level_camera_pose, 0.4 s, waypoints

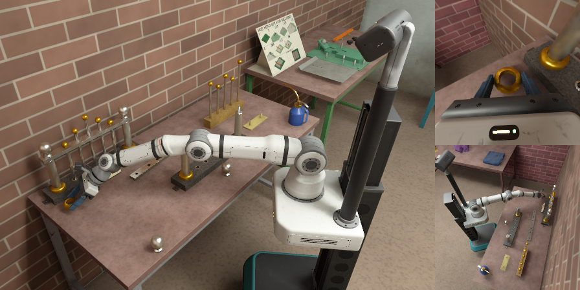R -568 1037 1045, -71 64 -31, -40 0 92, 61. Base. Camera 1864, 1 58 81, 100 -1 0
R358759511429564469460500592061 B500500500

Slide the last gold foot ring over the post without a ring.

R368741519426564477470500596051
